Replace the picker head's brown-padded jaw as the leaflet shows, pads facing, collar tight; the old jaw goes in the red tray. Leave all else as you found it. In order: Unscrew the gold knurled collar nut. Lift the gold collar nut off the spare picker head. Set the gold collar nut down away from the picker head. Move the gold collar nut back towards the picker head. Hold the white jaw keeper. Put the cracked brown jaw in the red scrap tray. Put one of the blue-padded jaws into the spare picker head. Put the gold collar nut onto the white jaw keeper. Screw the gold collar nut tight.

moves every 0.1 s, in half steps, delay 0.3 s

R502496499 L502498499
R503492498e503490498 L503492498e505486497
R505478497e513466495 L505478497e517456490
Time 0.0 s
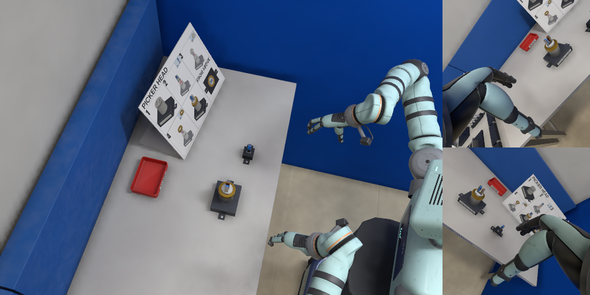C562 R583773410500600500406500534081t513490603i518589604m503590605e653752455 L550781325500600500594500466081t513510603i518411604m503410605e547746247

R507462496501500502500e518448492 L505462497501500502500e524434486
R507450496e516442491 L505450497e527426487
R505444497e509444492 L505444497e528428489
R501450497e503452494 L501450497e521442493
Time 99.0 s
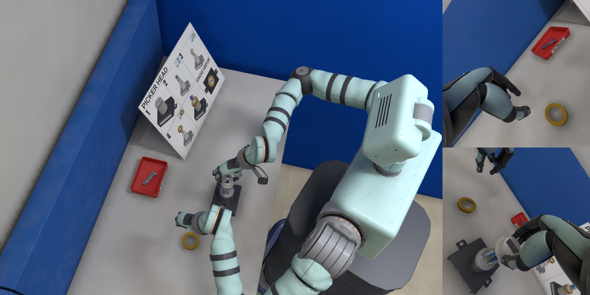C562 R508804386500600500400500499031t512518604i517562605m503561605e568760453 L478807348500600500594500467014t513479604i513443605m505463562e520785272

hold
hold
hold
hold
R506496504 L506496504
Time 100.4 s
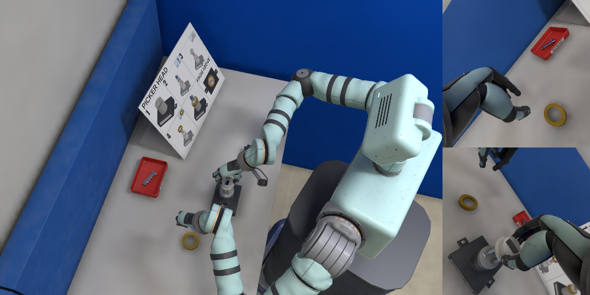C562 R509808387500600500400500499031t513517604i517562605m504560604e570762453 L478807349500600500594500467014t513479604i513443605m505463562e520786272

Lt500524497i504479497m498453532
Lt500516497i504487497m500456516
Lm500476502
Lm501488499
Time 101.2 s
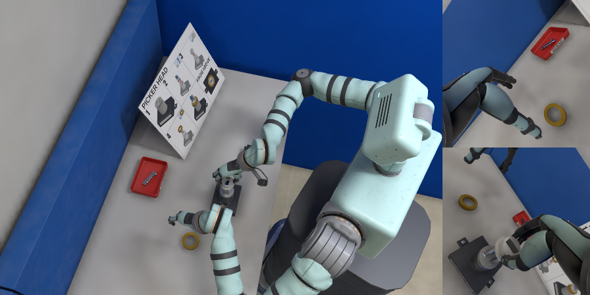C562 R509808387500600500400500499031t513517604i517562605m504560604e570762453 L478807349500600500594500467081t513511603i518411604m503412605e520786272

R504504501
hold
R503498501
hold
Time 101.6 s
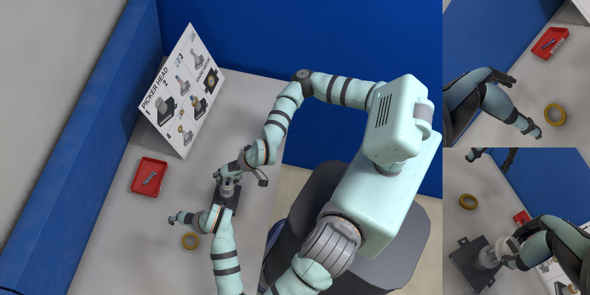C562 R509809387499600500400499499031t513517604i517562605m504560604e570763453 L478807349500600500594500467081t513511603i518411604m503410605e520786272

hold
R504498501
R504500501501502502500
R503502501
R502502499
R502502499
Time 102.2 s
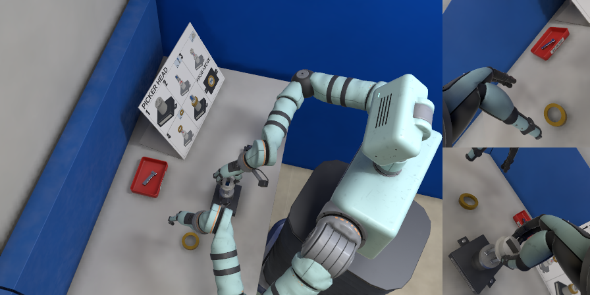C562 R509810387499600500400499499031t513517604i517562605m504560604e570763453 L478807349500600500594500467081t513511603i518411604m503410605e520786272

R503504501
hold
hold
R504500499 L503500501t500499500i500501500m500501500
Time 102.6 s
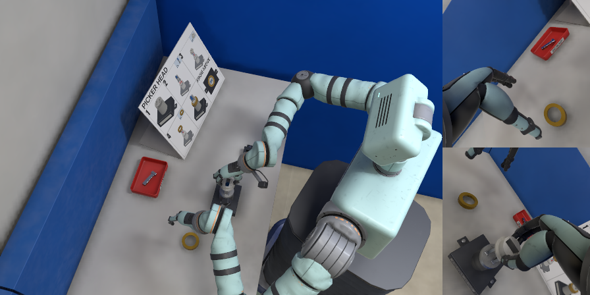C562 R509811387498600500400498500031t513517604i517562605m504560604e570764452 L478807349500600500594500467081t513511603i518411604m503410605e520786272

R504512499 L502520499t500495501i500505501m500505500
R503524501 L502544499t500494501
R503530501 L503568501t500495501i500505501m500504500
R503530501 L503584501t500496501m500499500
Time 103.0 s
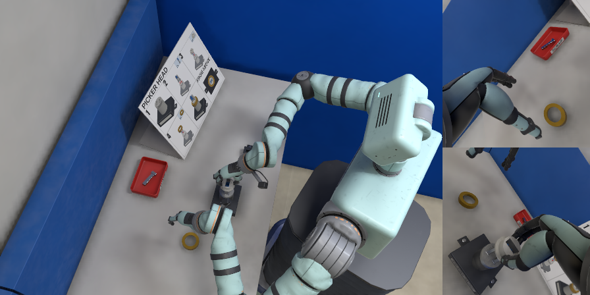C562 R509812387498600500400498500031t513517604i517562605m504560604e570765452 L478808349500600500594500467081t513510603i518412604m503411605e520786272

R503528501 L504592501t500493501i500505501m500501500
R503526501 L504588501t500499500i500499500m500500499
R503520501 L502570499499500503500t500496501i500502501m500502500
R502512499 L502550499t500503500i500498500m500502500
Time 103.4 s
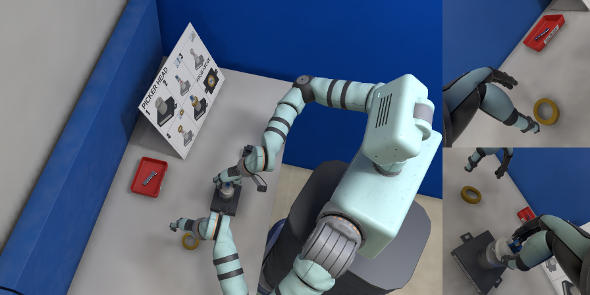C562 R509818387499600500400499499031t513517604i517562605m504560604e572769451 L478822349501600500594499467076t513505604i518417605m503415605e526790272

R502506499 L503524501
Lt500503499i500499499
L502498499m500501500
hold
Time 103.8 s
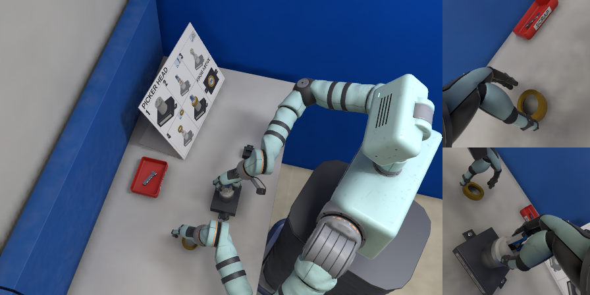C562 R509824387498600500400498499031t513517604i517562605m504560604e573771450 L478839349500600499594500467072t513502605i518418606m503416605e531794273

Rt501514497i500491498m500496499 L503498501t500498500i500501500m500503500
R503498501t500505500i500497500m500499500 L503508501t500497500m500501500e496498501
Rt500499500i500501500m500501500 L503520501t500492501i500505501m500502500
Rt500499500i500501500m500501500 L503524501502500499500t500499500i500501500
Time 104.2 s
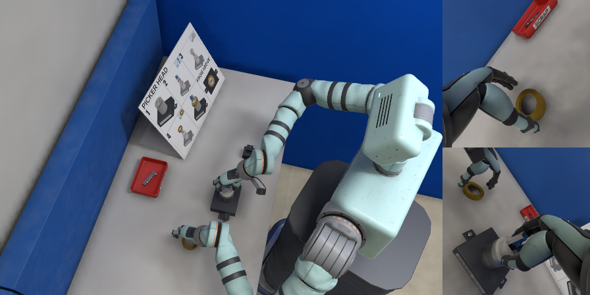C562 R509824387498600500400498500031t513517604i517562605m504560604e573771450 L478839349500600499594500467074t513504604i518418605m504417605e531794273

Rt500499500i500502500m500502500 L503522501t500495500i500503500m500503500
Rt500498500i500502500m500503500 L503510501t500502499i500499499m500501500
R504494501t500494500i500506500m500506500 Lt500502500i500500499
R504478501t500490500i500509500m500509500e493484505 Li500499500
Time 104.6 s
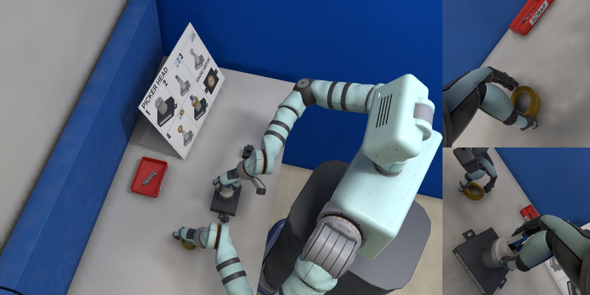C562 R509824387498600500400498499035t513515604i518563605m504562605e573771450 L478844349500600500594500467067t513499605i518420606m504419605e531795273

R502458499t500492500i500507500m500508500
R502438499
R504422505
R514422522500504500500m500501501
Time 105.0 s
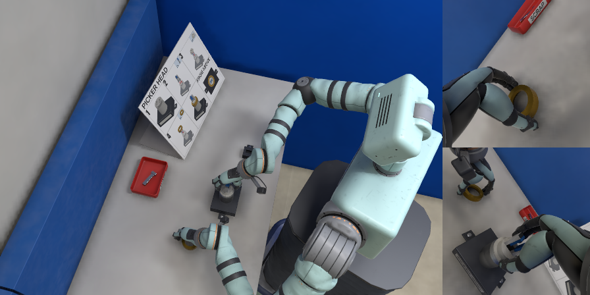C562 R509821387498600500400498499048t513509605i518570605m504569605e572770451 L478845349500600500594500467068t513501605i518420605m504420605e532795273

R528432543500508500500
R540454569499512498500
R548472585499514498500
R552482590499516498500e560476566
